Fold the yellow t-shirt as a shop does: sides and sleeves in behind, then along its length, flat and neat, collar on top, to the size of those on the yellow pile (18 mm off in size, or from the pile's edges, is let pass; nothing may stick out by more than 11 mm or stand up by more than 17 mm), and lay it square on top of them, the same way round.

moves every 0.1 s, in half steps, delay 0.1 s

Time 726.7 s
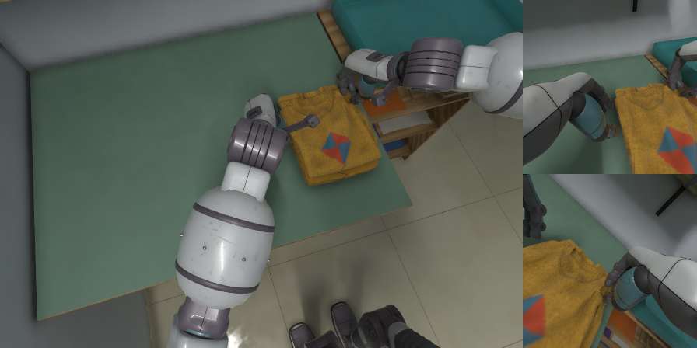C568 R559660374503600506452496588018t521539653i530578655m505576654e682594320 L510661348539591516543497410037t521471653i530413654m506413655e469639207

hold
hold
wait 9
R500492500
R501484502
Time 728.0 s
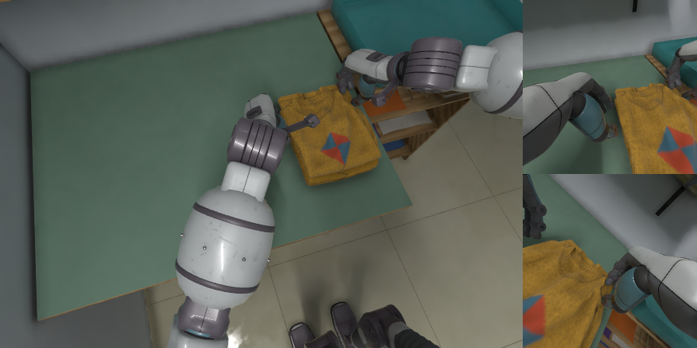C568 R559660374503600506452496588024t521536653i530580655m505581655e682594320 L510661348539591516543497410037t521471653i530413654m506413655e469639207

R501480502
R500480500
R500480500
R500482500
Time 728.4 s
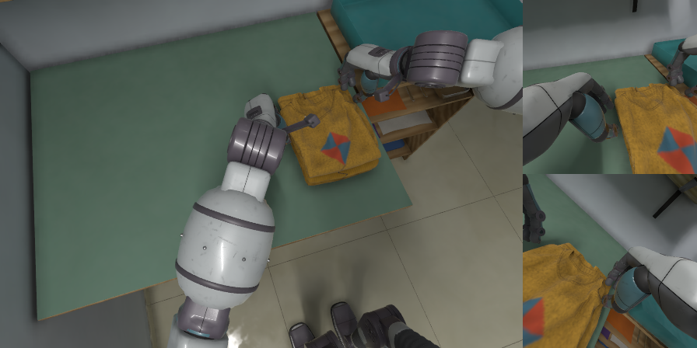C568 R559656374503600506452496588024t521536653i530580655m505581655e682592321 L510661348539591516543497410037t521471653i530413654m506413655e469639207

R500490500
hold
hold
R509500500499502503500t500499500i500501500
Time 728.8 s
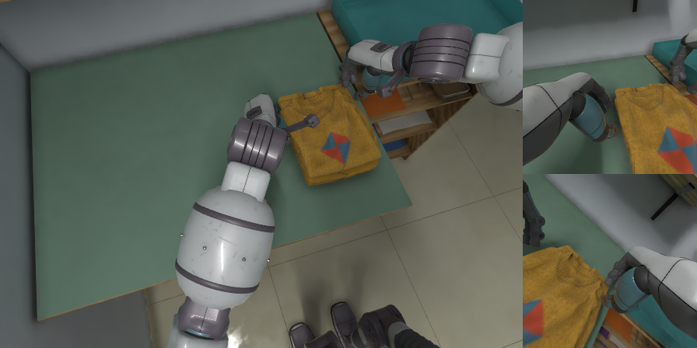C568 R559654374503600506452496588024t521536653i530580655m505581655e682592321 L510661348539591516543497410037t521471653i530413654m506413655e469639207

R517498498495504507500t500495500i500504500m500504500
R525498496493506513500t500493500i500507500m500507500
R527498495493508513500
R528500494491510514500e538484482
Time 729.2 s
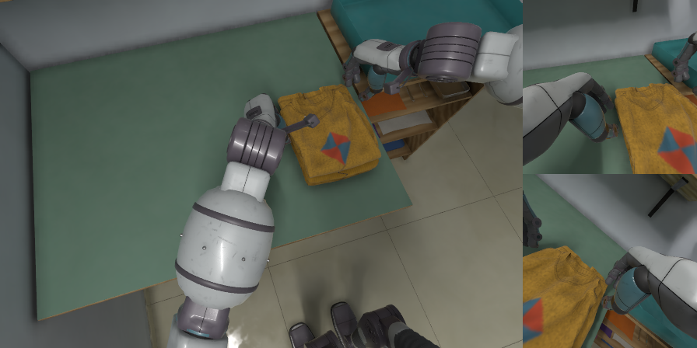C568 R562653374498600503455496589031t521532653i530584655m505584655e687591319 L510661348539591516543497410037t521471653i530413654m506413655e469639207

R529498496491510516500
R531500495490510519500
R531502495488512520500
R532500496488512520500
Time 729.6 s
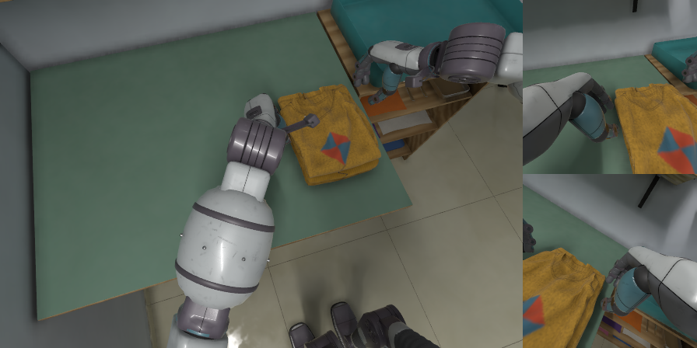C568 R568653372484599496463497593037t521529653i530587655m505588655e697587312 L510661348539591516543497410037t521471653i530413654m506413655e469639207

R528500497488512520500
R523504497490510519500
R521506498492510515500
R519512497493508513500
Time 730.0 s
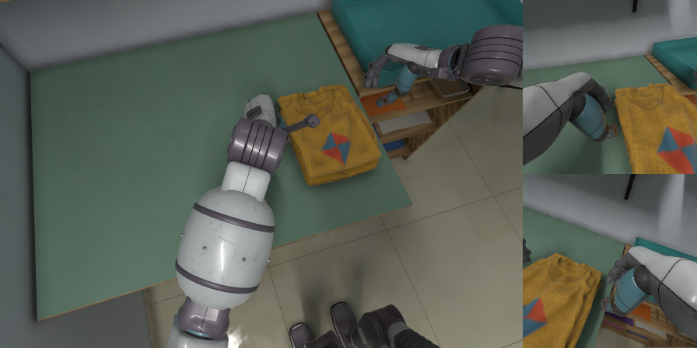C568 R573653371469595491471500596038t521529653i530587655m505588655e704584307 L510661348539591516543497410037t521471653i530413654m506413655e469639207

R515518499494506510500
R511524499495504507500
R510526497497504506500
R508522498498502505500
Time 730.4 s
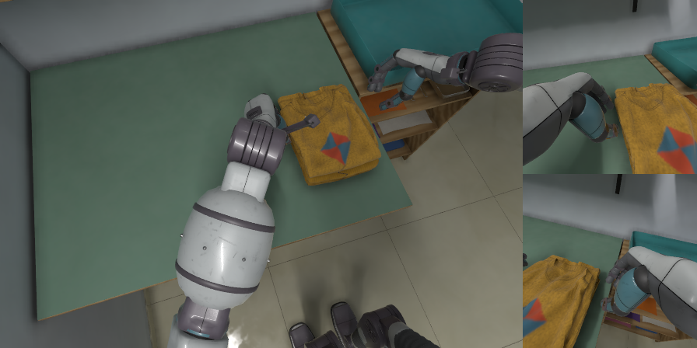C568 R576657370462592488475502597038t521529653i530587655m505588655e707585304 L510661348539591516543497410037t521471653i530413654m506413655e469639207

R507518501497502504500
hold
hold
R497500499
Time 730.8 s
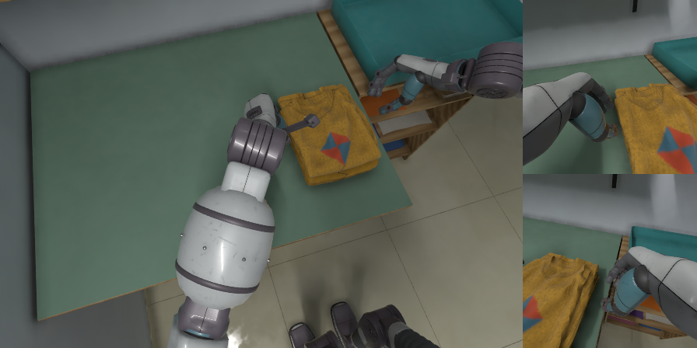C568 R577660370460591487476503597038t521529653i530587655m505588655e707586303 L510661348539591516543497410037t521471653i530413654m506413655e469639207

hold
hold
hold
R497492499502498499500
R495484496
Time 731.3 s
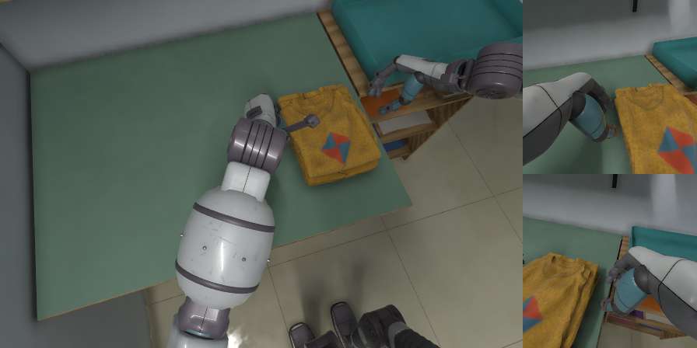C568 R577660370460591487476503597038t521529653i530587655m505588655e707586303 L510661348539591516543497410037t521471653i530413654m506413655e469639207

R493478495504498498500
R489476492504496498500
R486474491504494498500e498488513
R485476490503494496500
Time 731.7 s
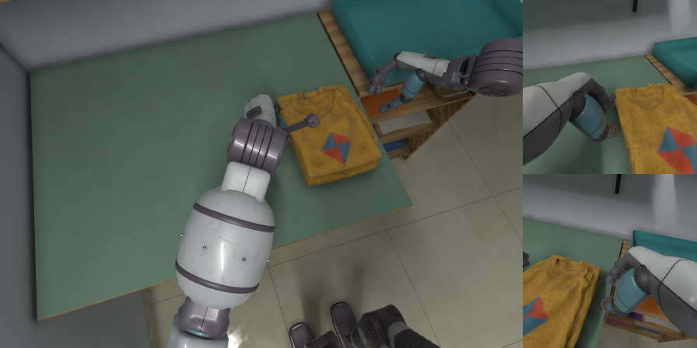C568 R575656369461591488474501597038t521529653i530587655m505588655e707585303 L510661348539591516543497410037t521471653i530413654m506413655e469639207

R482482487504494495500
R475486484505492497500
R470490478504492495500
R464494471506492494500
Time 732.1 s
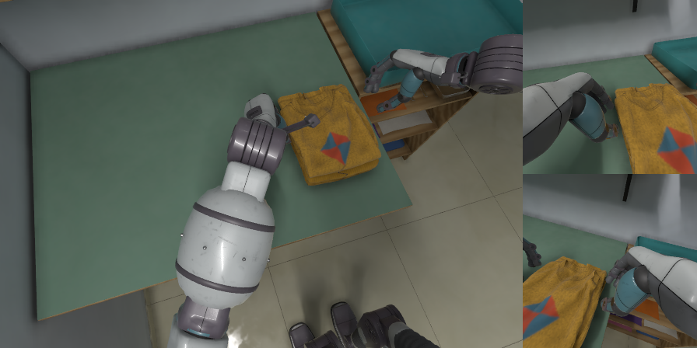C568 R571652366464593490469499595038t521529653i530587655m505588655e706584306 L510661348539591516543497410037t521471653i530413654m506413655e469639207

R457494466506490494500
R452496462506490494500
R449496459508490494500
R451498458508490494500
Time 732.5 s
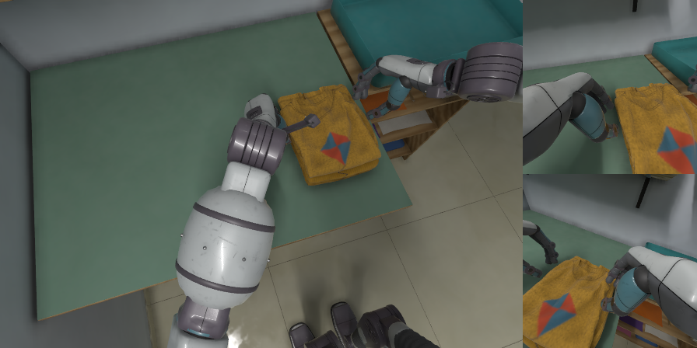C568 R562651359469595492463496593038t521529653i530587655m505588655e700589308 L510661348539591516543497410037t521471653i530413654m506413655e469639207

R456496464506490494500e467518515
R462496468506490494500
R472498477506490494500
R482502483504492495500
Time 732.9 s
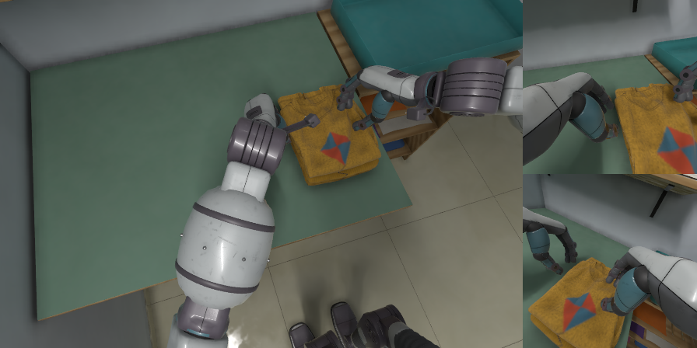C568 R552650350474597495455493589038t521529653i530587655m505588655e692595311 L510661348539591516543498410037t521471653i530413654m506413655e469639207

R489504492
R493510495
R495518496
R495520496
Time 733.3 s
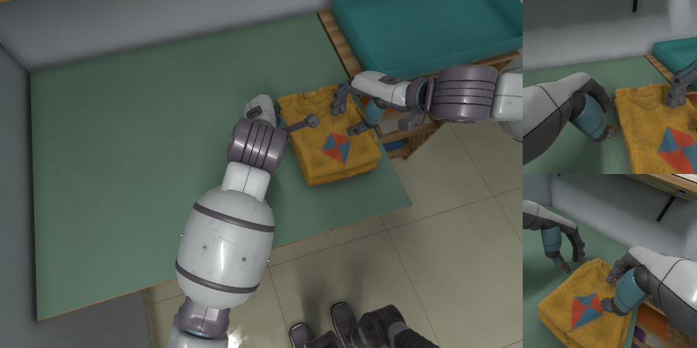C568 R550651349476597496452492588038t521529653i530587655m505588655e690596312 L510661348539591516543497410037t521471653i530413654m506413655e469639207

R498522496
R499524498
R499524498
R499520498
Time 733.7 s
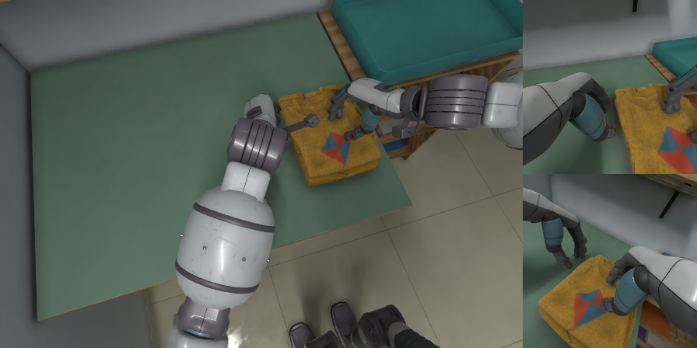C568 R549656348476597496453492588038t521529653i530587655m505588655e689599310 L510661348539591516543497410037t521471653i530413654m506413655e469639207

R498518501
R498516501
R503510501
R508502502
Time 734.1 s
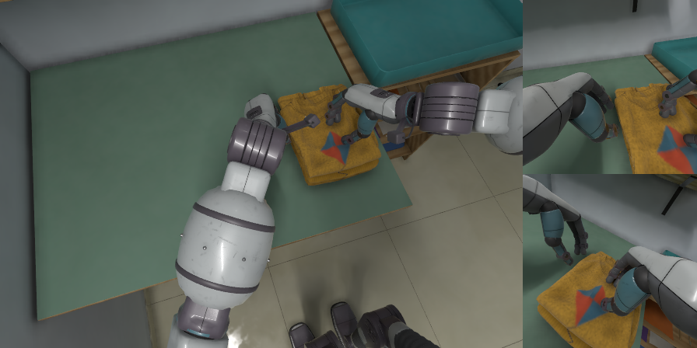C568 R549660348476597496453492588037t521529653i530587655m505587655e689601309 L510661348539591516543497410037t521471653i530413654m506413655e469639207

R511500503502500499500m501500500e508488502
R511500503
R513500507
R517502507
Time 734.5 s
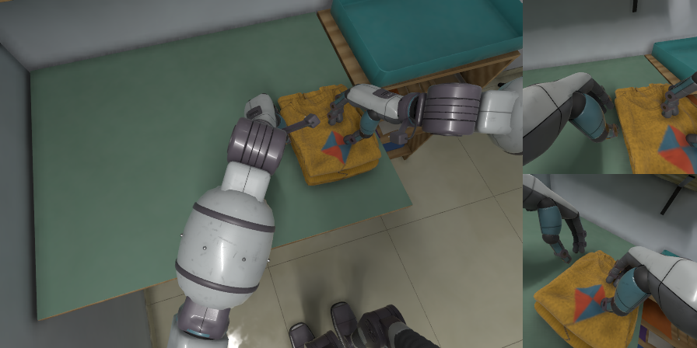C568 R551660349476597497453491588038t521529653i530587655m506588655e690599309 L510661348539591516543498410037t521471653i530413654m506413655e469639207

R517500507499500498500
R516500505m500499499
R517500507501500497500m499499499
R517500507
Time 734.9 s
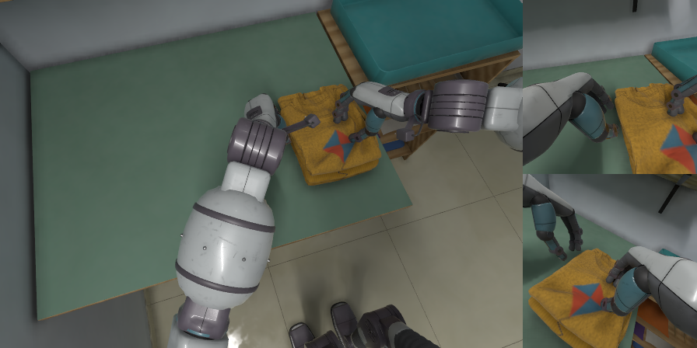C568 R555661350477597496452492588037t522529653i530587655m506587654e694596308 L510661348539591516543497410037t521471653i530413654m506413655e469639207

R515500508
R514500506
R514500506m500501501
R514500504501500497500
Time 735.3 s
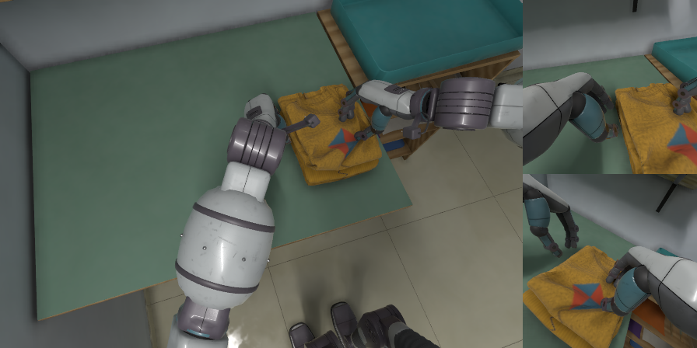C568 R558660351478597497452492588037t522529653i530587655m505587654e696595308 L510661348539591516543497410037t521471653i530413654m506413655e469639207

R512502505
R509500504t499499500
R506492503
R504484503
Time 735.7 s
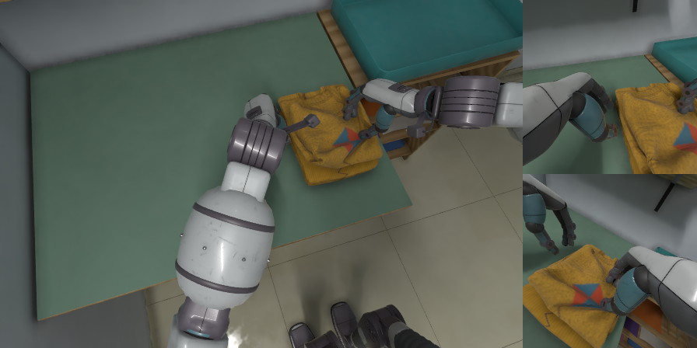C568 R560661352479598497452492588038t522529653i530587655m505588655e697594307 L510661348539591516543497410037t521471653i530413654m506413655e469639207

R504478503
R502476504
R500474504
R499478503
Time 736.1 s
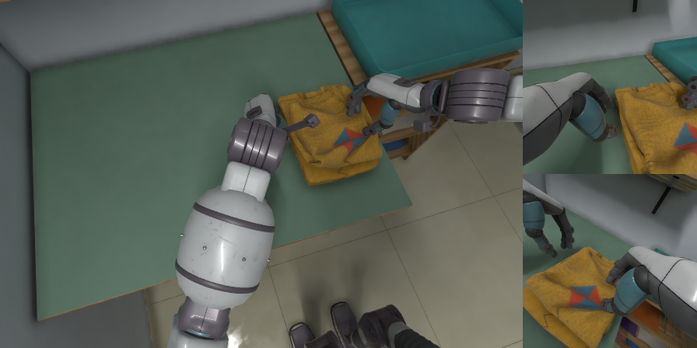C568 R561655353479598497452492588038t521528653i530587655m505588655e698591308 L510661348539591516543497410037t521471653i530413654m506413655e469639207

R501488502
hold
hold
hold
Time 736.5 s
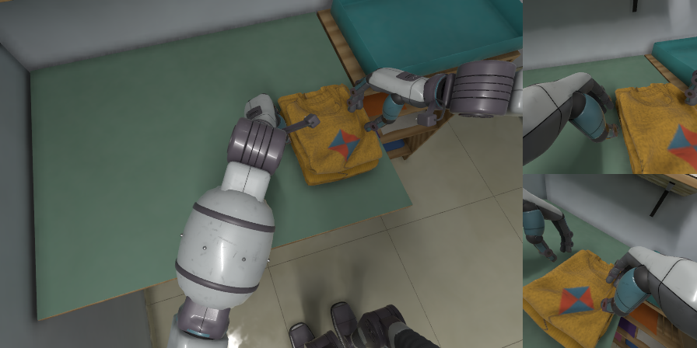C568 R561653353479598497452492588038t521528653i530587655m505588655e698590309 L510661348539591516543497410037t521471653i530413654m506413655e469639207

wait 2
R500500500
R497498504
R495494507499498498500
R488494516501496497500e487494518
R478494527501496497500
R474496532501498497500
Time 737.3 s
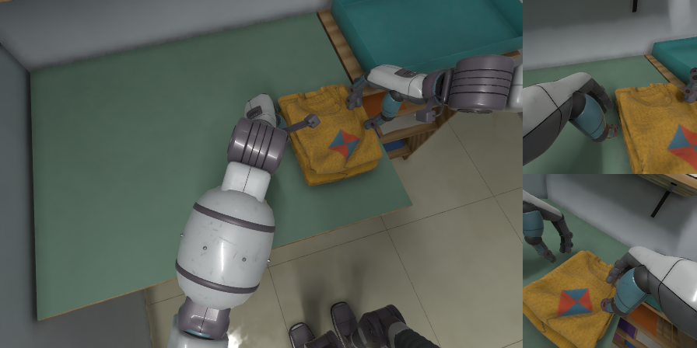C568 R560652356481598497451493587039t521528653i530587655m505588655e695590312 L510661347539591516543497410037t521471653i530413654m506413655e469639207

R478496530503498496500
R486502521501498497500
R493506513
R497512506
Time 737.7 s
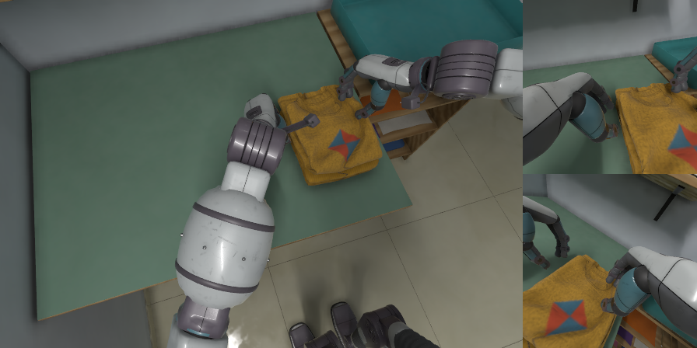C568 R556652362483598497449494586039t521528653i530587655m505588655e691591315 L510661348539591516543497410037t521471653i530413654m506413655e469639207

R500520504
R500526504
R500526504
R501524502
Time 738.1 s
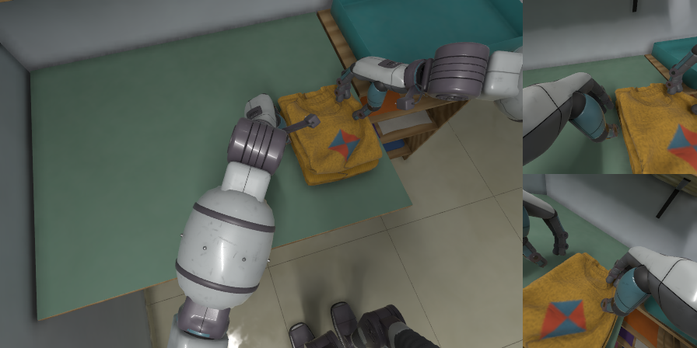C568 R555657363483598497449494586039t521528653i530587655m505588655e690593314 L510661348539591516543497410037t521471653i530413654m506413655e469639207

R501520502
R501516502
R502508504
R501502506
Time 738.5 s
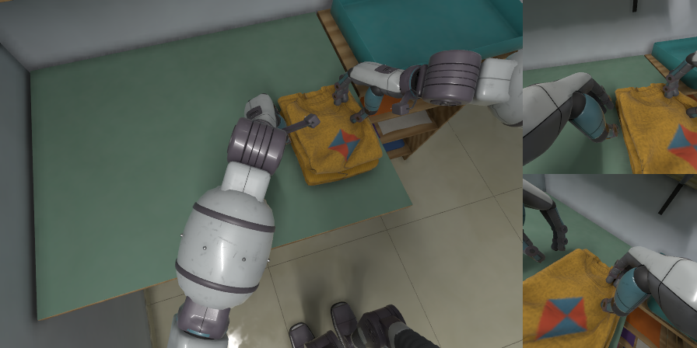C568 R556660363482598497449494586038t521528653i530587655m505588655e690594314 L510661348539591516543497410037t521471653i530413654m506413655e469639207

R501500511t501501500
R502502512
R503502514e499492507
R501500515500502500500
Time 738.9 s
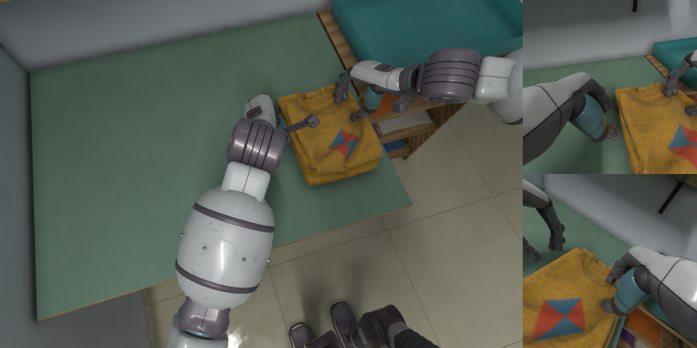C568 R556661365483598497449494586038t522529653i530587655m505587655e690594314 L510661348539591516543497410037t521471653i530413654m506413655e469639207

R500500513
R501500511m501500500
R501500511t499500500
R502500508m501500499
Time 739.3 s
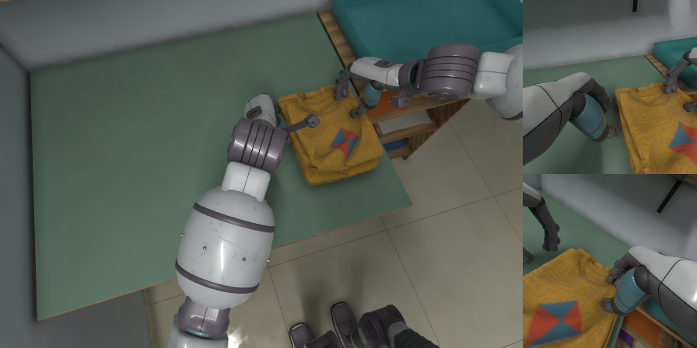C568 R556661368483598497450494586038t522529653i530587655m506587655e689593315 L510661348539591516543497410037t521471653i530413654m506413655e469639207

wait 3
Rm499501501
hold
hold
Rt499501500
R500500500
R500494500
